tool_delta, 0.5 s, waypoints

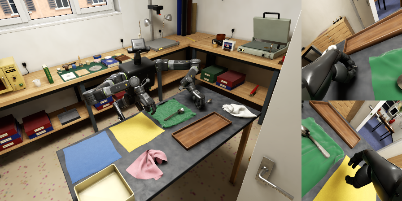R -59 712 974, 0 100 0, 72 0 -70, 30, tips 15 24 124, 24 69 125, 6 69 125, -10 40 66, -21 39 59. L 300 802 1099, 7 96 -26, -69 23 68, 0, tips 15 -42 123, 23 -55 124, 6 -54 124, -10 -43 56, -22 -42 51. Base. Camera 823, -4 54 84, 100 8 0

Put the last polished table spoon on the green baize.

R500500500t500500500i500500500m500499500r500501500l500500500 L500498499472496497501t501491497i500503498m500505497r500500500l500500501 B500500500
